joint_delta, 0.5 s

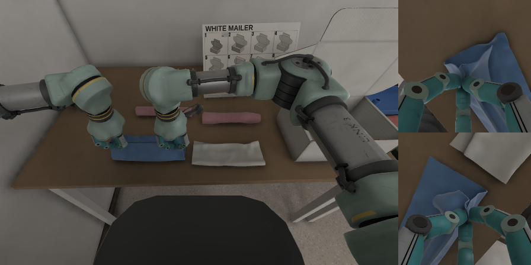R joints 90 2 -92 98 118 -107 -50, 437 79 78, 10 0 -99, -99 0 -10, 5, tips 0 -6 145, 10 8 147, -11 7 147. L joints 91 52 -94 123 -137 113 33, 437 270 78, 10 14 -98, 99 -1 10, 4, tips 0 5 145, 11 -8 147, -10 -8 147. Torso joints 304. Base. Head 0 50. Camera 103 2 534, 64 0 -77, 0 -100 0

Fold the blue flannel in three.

R473499493526477499528495t500504498i500498500m500498500 L464510503529475496524496t500495497i499502500m500502500 B500500500
